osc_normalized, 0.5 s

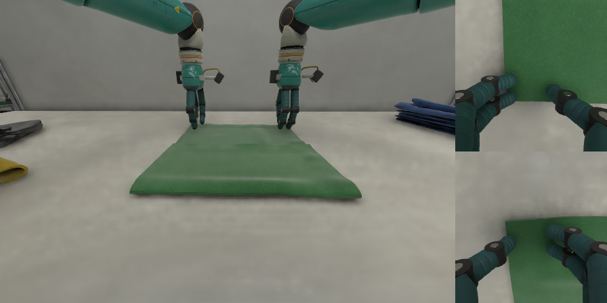R 652 -158 827, 0 -2 -100, -100 3 0, 34, tips 0 -26 145, 12 25 147, -12 25 147. L 663 93 824, 0 0 -100, -100 4 0, 33, tips 0 25 146, 12 -25 147, -12 -25 147. Base. Head 0 25. Camera 188 0 945, 91 0 -42, 0 -100 0

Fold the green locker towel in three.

[0.000, 0.000, -0.029, 0.000, 0.000, 0.000, 0.47, 0.000, 0.000, 0.000, 0.000, 0.000, 0.000, 0.000, 0.000, 0.000, 0.003, -0.001, -0.022, 0.000, 0.000, 0.000, 0.48, 0.000, 0.000, 0.000, 0.000, 0.000, 0.000, 0.000, 0.000, 0.000, 0.000, 0.000, 0.000, 0.000, 0.000]
